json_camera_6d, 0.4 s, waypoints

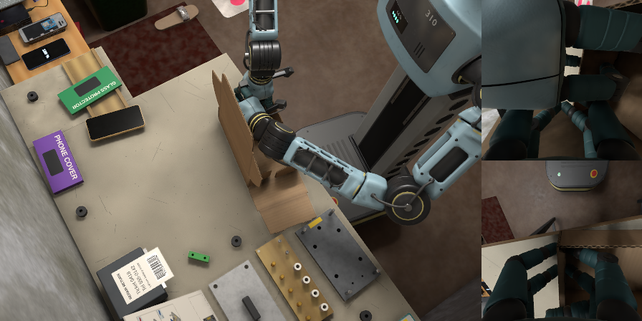R 38 -158 1244, -7 36 93, 36 88 -31, 3, tips 19 -9 124, 19 10 127, -19 10 127, -19 -8 124. L -22 -162 1184, -46 -53 71, 18 72 66, 0, tips 19 4 131, 19 -8 131, -19 -6 132, -19 6 131. Base. Camera 1114, 5 -39 -92
{"right": {"position": [0.038, -0.158, 1.244], "rotation": [0.930, -0.314, 0.190, 0.361, 0.879, -0.312], "gripper": 0.003, "thumb": [0.019, -0.009, 0.124], "index": [0.019, 0.010, 0.127], "middle": [-0.019, 0.010, 0.127], "ring": [-0.019, -0.008, 0.124]}, "left": {"position": [-0.022, -0.162, 1.184], "rotation": [0.867, -0.438, 0.239, 0.183, 0.725, 0.665], "gripper": 0.000, "thumb": [0.019, 0.004, 0.131], "index": [0.019, -0.008, 0.131], "middle": [-0.019, -0.006, 0.132], "ring": [-0.019, 0.006, 0.131]}, "base": [0.000, 0.000, 0.000]}

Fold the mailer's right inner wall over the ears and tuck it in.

{"right": {"position": [0.038, -0.156, 1.250], "rotation": [0.930, -0.320, 0.184, 0.364, 0.874, -0.322], "gripper": 0.000, "thumb": [0.019, 0.002, 0.119], "index": [0.019, -0.017, 0.108], "middle": [-0.019, -0.016, 0.109], "ring": [-0.019, 0.017, 0.110]}, "left": {"position": [-0.023, -0.149, 1.200], "rotation": [0.865, -0.441, 0.239, 0.187, 0.726, 0.662], "gripper": 0.000, "thumb": [0.018, -0.018, 0.116], "index": [0.019, 0.025, 0.107], "middle": [-0.019, 0.029, 0.105], "ring": [-0.019, -0.028, 0.106]}, "base": [0.000, 0.000, -0.001]}
